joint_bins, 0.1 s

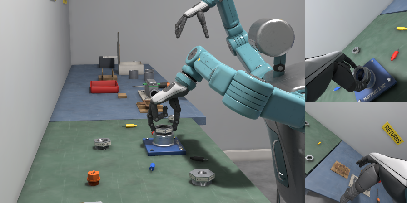R joints 169 61 -82 91 101 -115 33, 452 -360 308, 0 0 -100, 100 0 0, 96, tips 15 -12 123, 21 106 124, 4 106 125. L joints 136 47 -89 122 77 -95 84, 556 189 67, 0 0 -100, -98 -20 0, 31, tips 16 -15 125, 15 -77 125, 6 -45 63. Torso joints 77. Base. Camera 532 1425 397, 4 -98 -20, -100 -5 0

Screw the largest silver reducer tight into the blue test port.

128 128 128 128 128 128 128 255 128 128 128 128 128 128 128 128 128 125 134 131 129 129 139 108 43 128 128 128 128 128 128 128 128 128 128 128 128 128
